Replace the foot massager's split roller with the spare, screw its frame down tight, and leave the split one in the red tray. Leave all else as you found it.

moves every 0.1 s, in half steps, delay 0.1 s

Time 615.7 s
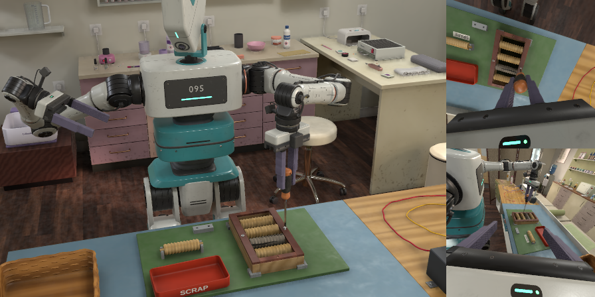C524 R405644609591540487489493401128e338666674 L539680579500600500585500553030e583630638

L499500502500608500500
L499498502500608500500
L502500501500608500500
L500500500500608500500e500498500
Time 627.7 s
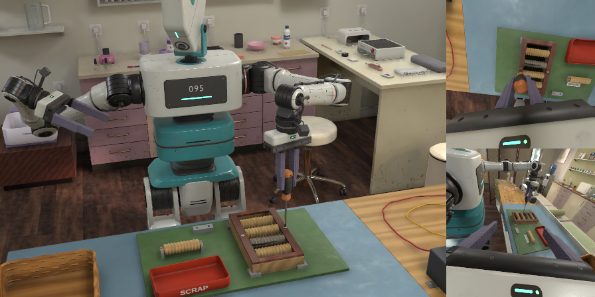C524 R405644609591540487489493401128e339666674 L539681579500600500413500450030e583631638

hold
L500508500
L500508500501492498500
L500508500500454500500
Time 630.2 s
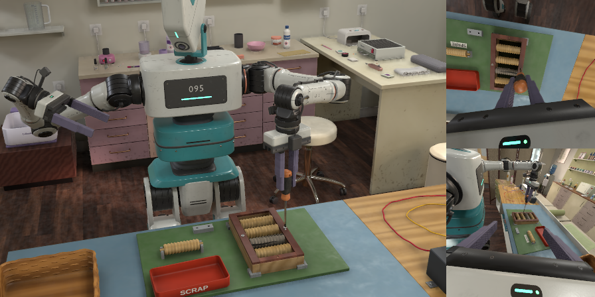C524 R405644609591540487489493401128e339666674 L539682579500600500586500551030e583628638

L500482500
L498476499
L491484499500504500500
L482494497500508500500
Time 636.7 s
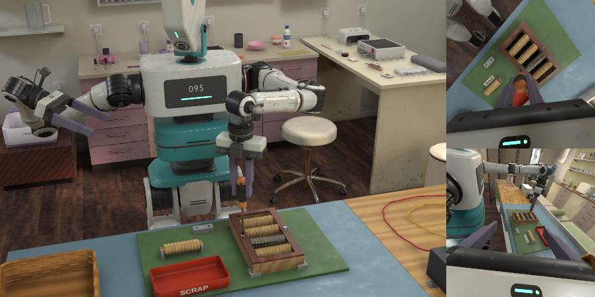C524 R405644609591540487489493401128e339666674 L507683571501600500596499472030e560630622

L501512498499392502500e505502503
Re498504496 L500512497500392500500
L500512497500392500500
L501512498497392500500
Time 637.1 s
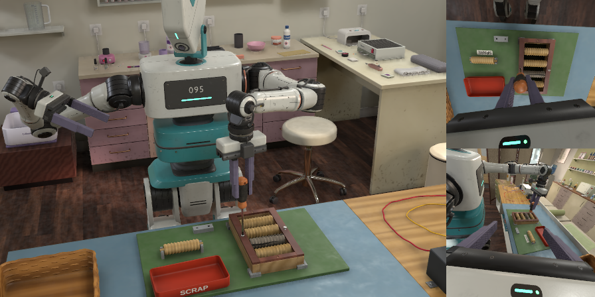C524 R405643609591540487489493401128e338666674 L507682571500600501586499551030e560629622

L501512498497392500500
L501512498500392500500
L501512498500392500500
L501512498500392500500
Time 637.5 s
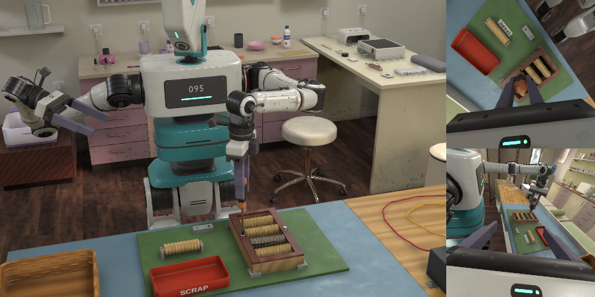C524 R405644609591540487489493401128e339666674 L508682571500600500522500598030e560629622

L501512498500398500500
L501512498500436500500
hold
hold
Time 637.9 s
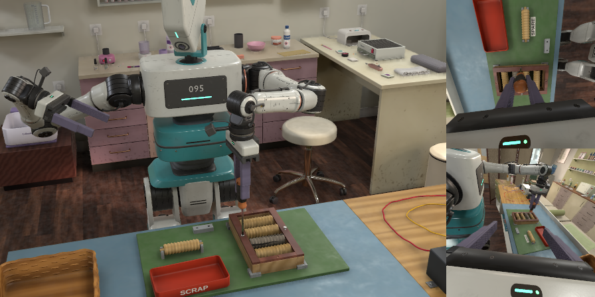C524 R405644609591540487489493401128e339666674 L508682571500600500465500594030e560630622

hold
L500500500500504500500
L500492500500518500500
L500490500498554499500e500490500
L500494500498590499500e500492500
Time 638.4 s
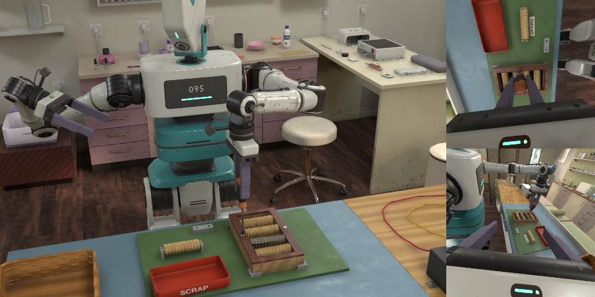C524 R405644609591540487489493401128e338666674 L508682571500600501471499596030e560630622

L500498500500604500500
L500500500502606501500
L500500500500608500500
L500500500500608500500e498498499
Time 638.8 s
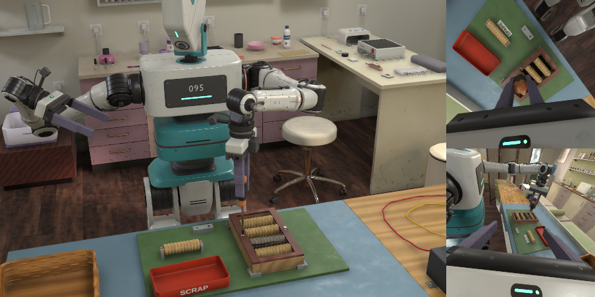C524 R405644609591540487489493401128e339665674 L508681571500600500544500590030e560630622

L500500500500608500500
L500500500500608500500
L499500502500608500500
L499500502500608500500e498498499
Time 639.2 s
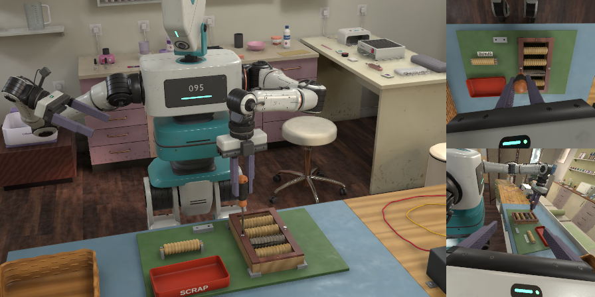C524 R405644609591540487489493401128e339665675 L508681571500600500596500528030e560630622

L500500500500608500500
L500500500500608500500
L500500500498608499500e498498499
L500500500498608499500
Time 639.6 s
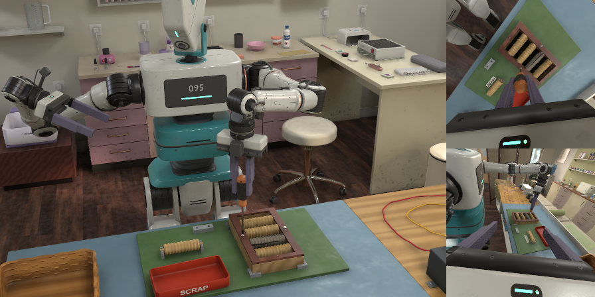C524 R405644609591540487489493401128e339665675 L508681571500600500585500448030e560630622

L500498500500608500500
L502500501500608500500e502496501
L500500500500608500500
L500498500500608500500
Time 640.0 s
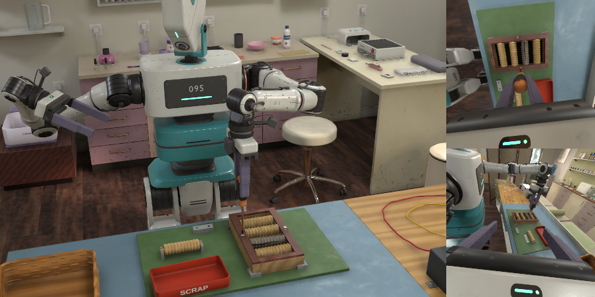C524 R405644609591540487489493401128e338666674 L508681571500600500519500402030e560630622

L500500500500608500500
L500502500500610500500e502498501
L500500500500610500500
L501500498498602499500
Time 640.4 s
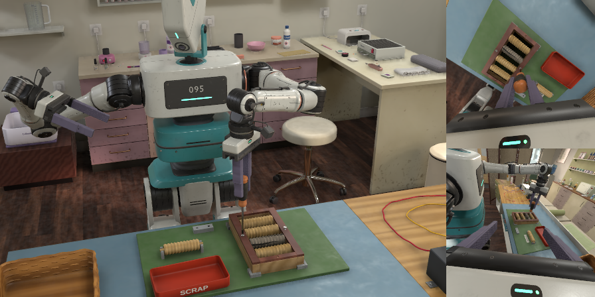C524 R405643609591540487489493401128e338666674 L508681571500600500440500420030e560630622

L501510498500574500500
L500518500500536500500
L500512500500476500500
L500508500500424500500e505498503
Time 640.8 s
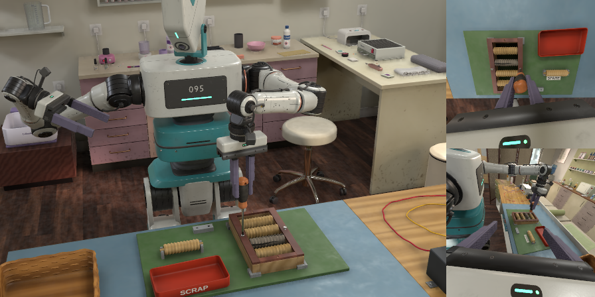C524 R405644609591540487489493401128e338666674 L508682571500600500407500464030e560631622

L500508500500400500500
L500508500500394500500
L500508500500394500500
L500508500500394500500
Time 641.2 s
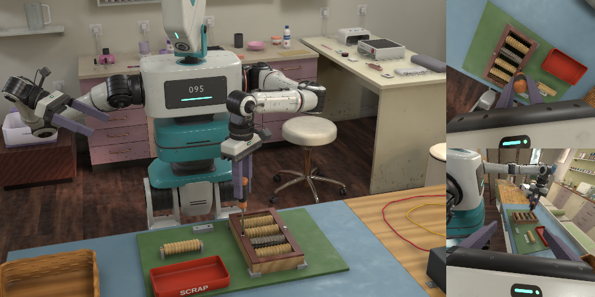C524 R405644609591540487489493401128e338666674 L508682571500600500449500414030e560631622

L500508500500394500500
L498508499500394500500e502500501
L498508499500396500500e502498501
L498508499499396502500e503502502
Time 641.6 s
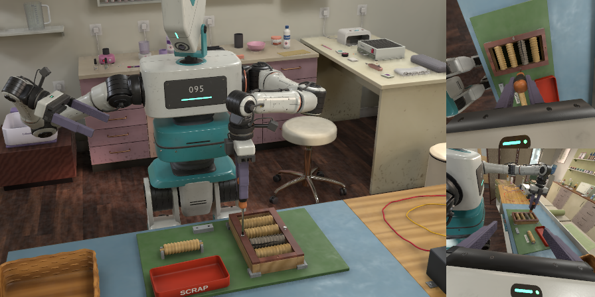C524 R405643609591540487489493401128e338666674 L508682571501600500526500403030e560631622

Re500500500 L500508500499394502500e503504502
L500508497499394502500e501504498
L500508497499394502500e502502501
Re500504497 L500508497499394502500e502504501
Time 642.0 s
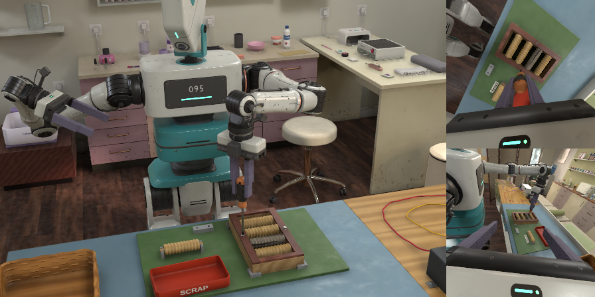C524 R405643609591540487489493401128e339665674 L508682571501600500587500450030e560631622

L500508497500394500500e503502502
L500508497499394502500
L501508498497394500500
L501508498500394500500
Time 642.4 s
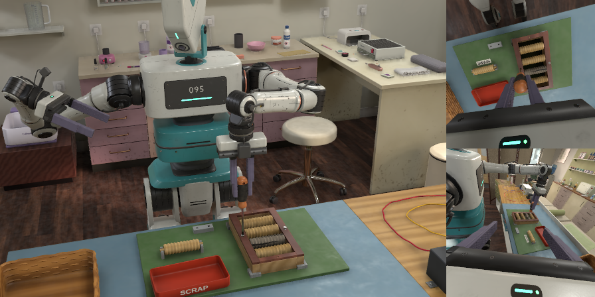C524 R405644609591540487489493401128e338666674 L508682571500600500596500527030e560630622

L501508498500394500500
L501508498498394499500
L501508498498394499500e505500503
Re502496504 L501508498500394500500e504498501
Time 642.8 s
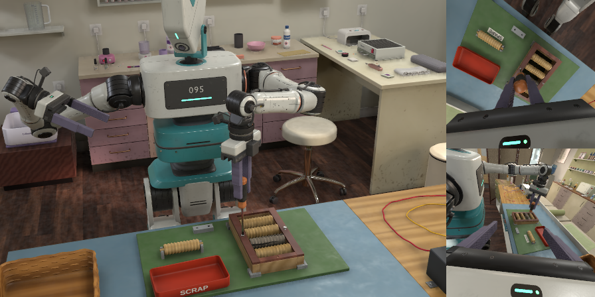C524 R405644609591540487489493401128e338666674 L507682571500600500548500588030e560631622

L501508498500394500500e505502503
Re500498503 L501508498500402500500e504502501
L501508498500440500500
L501508498498478499500
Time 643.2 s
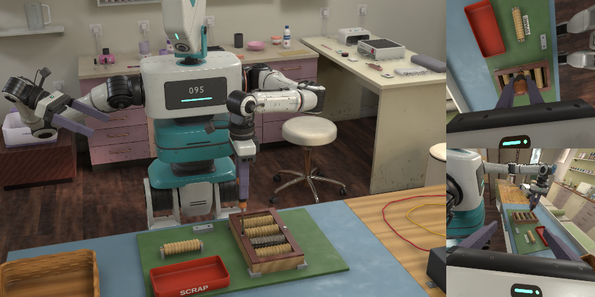C524 R405644609591540487489493401128e338666674 L508682571500600500473500596030e560631622

hold
hold
L501500498500504500500
L501492498500518500500
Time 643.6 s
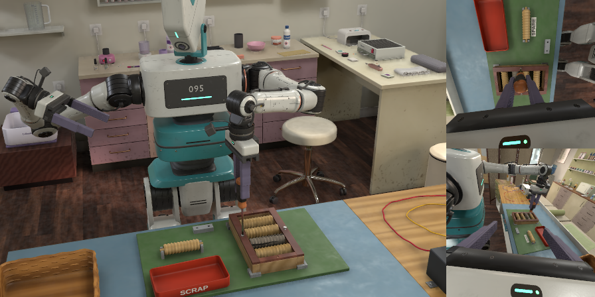C524 R405644609591540487489493401128e339666674 L508682571500600500465500594030e560630622

L500490500498554499500
L500494500498590499500
L500498500500604500500
L500500500502608501500e500496500
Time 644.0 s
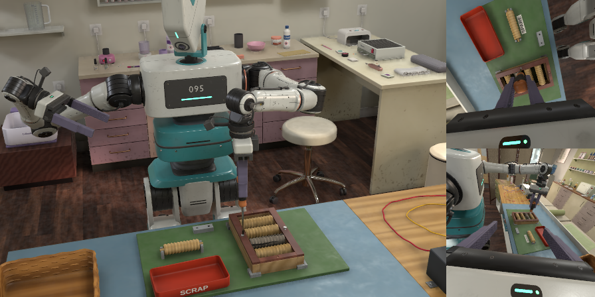C524 R405644609591540487489493401128e338666674 L508681571501600500504500600030e560630622

L499500502500608500500
L499498502500608500500
L500500500500608500500
L500500500500608500500
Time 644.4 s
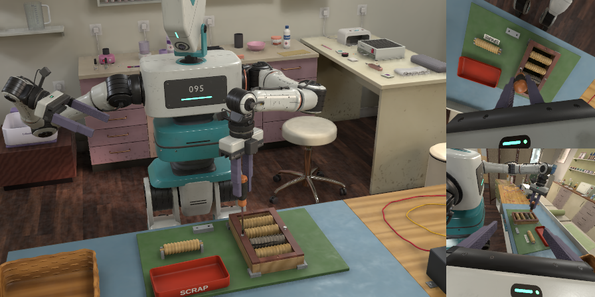C524 R405644609591540487489493401128e338666674 L508681571500600500577500564030e560630622

L500500500501608498500e500496503
L500500500501608498500
L500500500500608500500
L500500500500608500500
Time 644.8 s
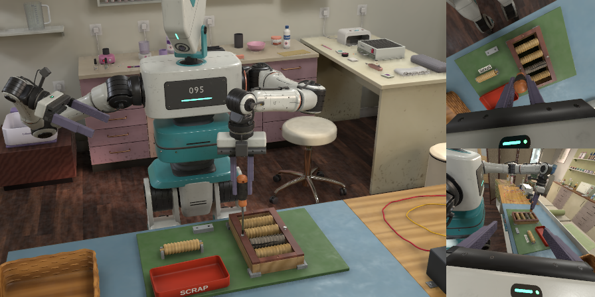C524 R405644609591540487489493401128e338666674 L508681571500600500599500487030e560630622

L502500501500608500500e502496501
L499500502500608500500
L500500500500608500500
L500500500500608500500
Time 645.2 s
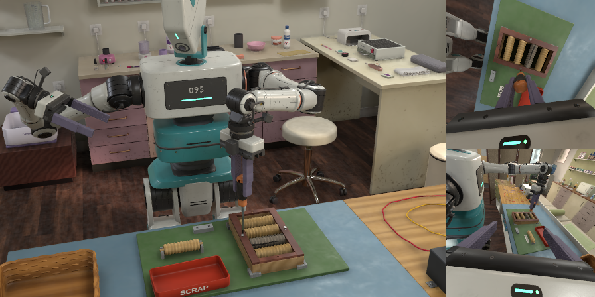C524 R405644609591540487489493401128e338666674 L508681571500600500557500418030e560630622

L502500501500608500500e505496503
L502500501500608500500
L500500500500608500500
L500500500500608500500
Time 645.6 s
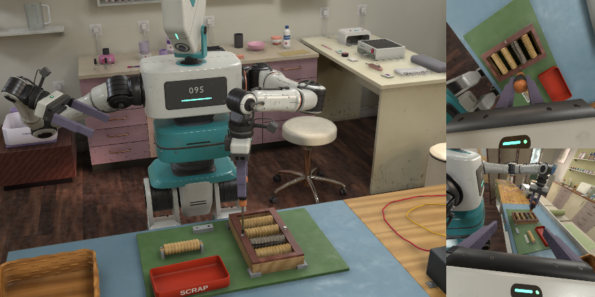C524 R405644609591540487489493401128e338666674 L508681571500600500478500403030e560630622

L501500498499608502500e503498500
L501502498499604502500
L500510500500576500500
L500518500500536500500
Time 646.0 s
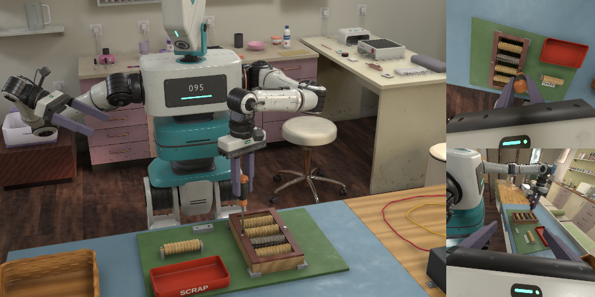C524 R405643609591540487489493401128e339665675 L508681571500600500414500450030e560630622

L500512500500476500500
L500508500500422500500
L500508500500400500500e502500501
L500508500500396500500e502498501
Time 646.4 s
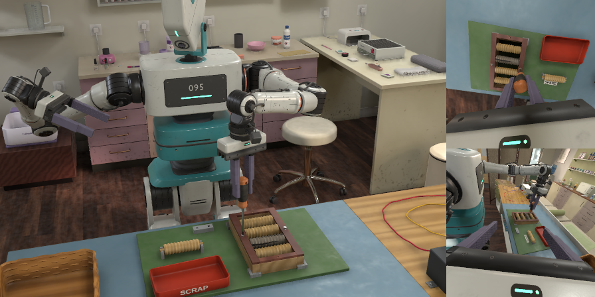C524 R405644609591540487489493401128e339665675 L508682571500600500420500440030e560632622

L500508500500394500500e503502502
L500508500500394500500e500504500
L498508499500394500500e498506499
L498508499500394500500e500504500
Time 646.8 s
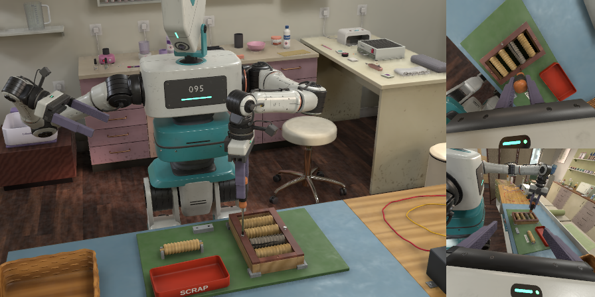C524 R405644609591540487489493401128e338666674 L508682571500600500486500401030e560631622

L500508497499394502500e503500502
Re500502500 L501508498499394502500
L500508497499394502500
L500508497500394500500
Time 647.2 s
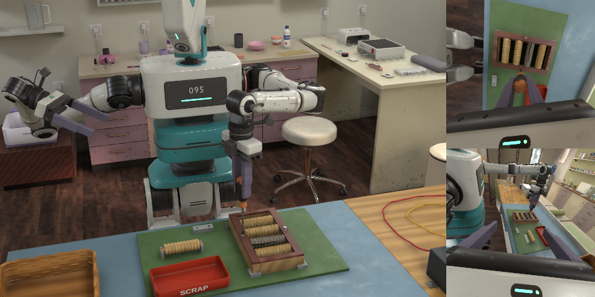C524 R405644609591540487489493401128e338666674 L508682571500600500553500415030e560631622

L500508497500394500500
L500508497499394502500
L501508498499394502500
L501508498499394502500
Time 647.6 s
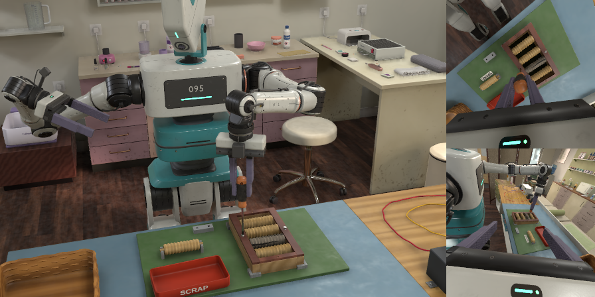C524 R405644609591540487489493401128e339666674 L507682571501600500599499488030e560631622

L500508497500394500500
L500508497500394500500e503500502
L501508498498394499500
L501508498497394500500
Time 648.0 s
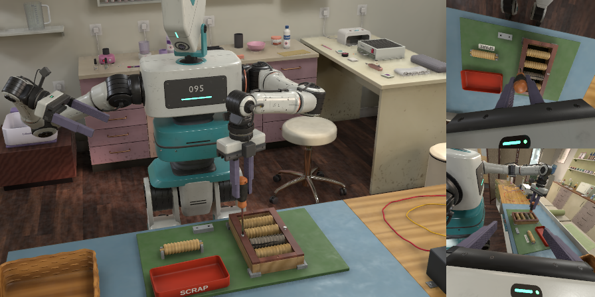C524 R405644609591540487489493401128e339666674 L507682571500600501578499562030e560631621

L501508498499394502500
L502508497500394500500e505502503
L501508498500394500500e505500503
L501508498498402499500e505500503
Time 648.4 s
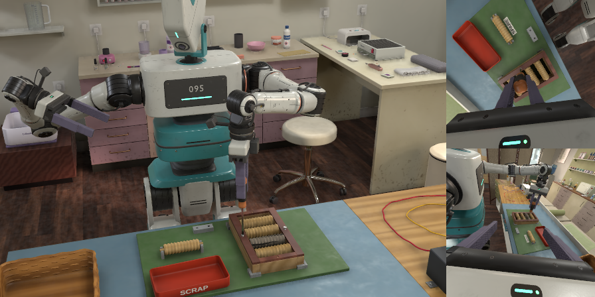C524 R405644609591540487489493401128e339666674 L508682571500600500510500599030e560631622

L501508498498440499500e502502501
Re502496504 L501508498500478500500
hold
hold
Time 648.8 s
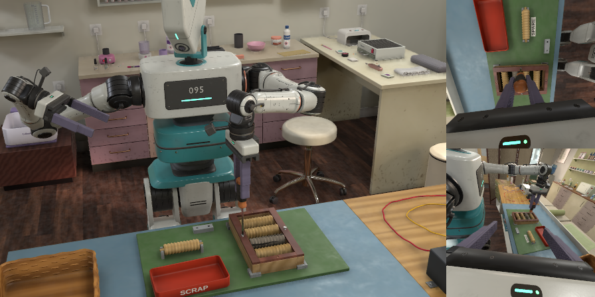C524 R405643609591540487489493401128e338666674 L508682571500600500465500594030e560631622

L501500498500504500500
L501492498500518500500
L500490500498554499500
L500492500498590499500
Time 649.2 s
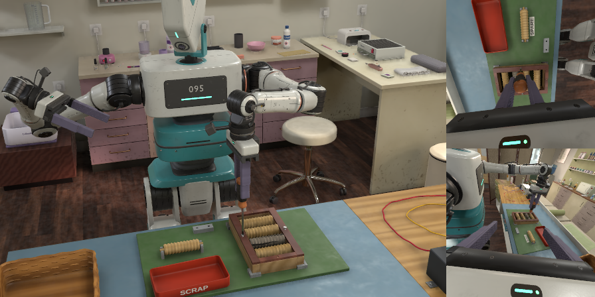C524 R405644609591540487489493401128e339666674 L508682571500600501471499596030e560630622

L498498499500604500500
L498500499500606500500
L499500502500608500500
L500500503501608498500
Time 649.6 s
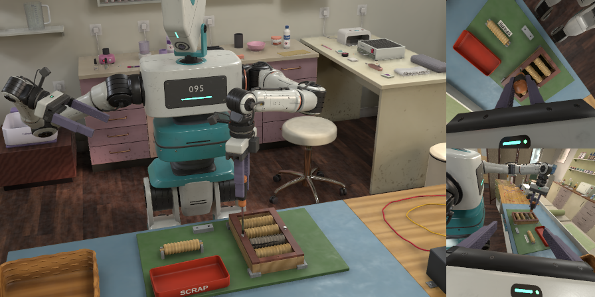C524 R405644609591540487489493401128e339666674 L508681570500600500544500590030e560631622

L502500501501608498500e498498499
L500500500500608500500
L500500500500608500500
L500500500500608500500e498496499
